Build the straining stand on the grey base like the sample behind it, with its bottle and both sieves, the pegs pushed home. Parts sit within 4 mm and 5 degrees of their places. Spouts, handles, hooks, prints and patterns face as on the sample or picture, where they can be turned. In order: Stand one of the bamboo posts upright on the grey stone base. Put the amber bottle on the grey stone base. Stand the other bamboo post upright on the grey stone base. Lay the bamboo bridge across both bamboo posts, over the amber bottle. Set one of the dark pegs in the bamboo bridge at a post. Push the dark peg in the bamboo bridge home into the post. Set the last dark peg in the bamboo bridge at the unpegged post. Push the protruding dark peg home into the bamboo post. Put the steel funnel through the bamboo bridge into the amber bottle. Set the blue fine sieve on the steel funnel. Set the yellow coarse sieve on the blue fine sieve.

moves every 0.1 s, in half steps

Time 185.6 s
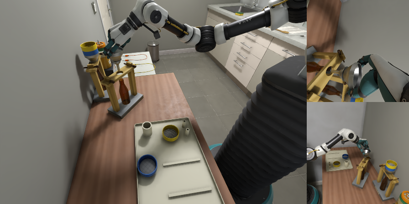C543 R453568407443575535448500415078t515502624i524595625m506595625r490543556l478542550e561565425

R505528502
R506542504496500502500
R505540502496500502500
R504536500
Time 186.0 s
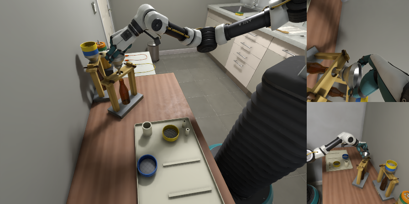C543 R453576407443575533448498415078t515502624i524595625m506595625r490543556l478542550e564567428

R504528498
R504524498
R504522498
R502512499
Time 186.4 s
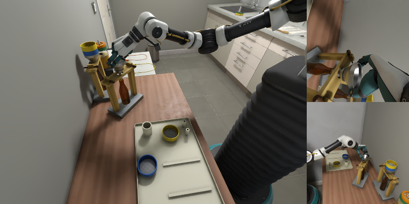C543 R453582407443575533448498415078t515502624i524595625m506595625r490543556l478542550e566570428

hold
hold
hold
R504498500
R503502501
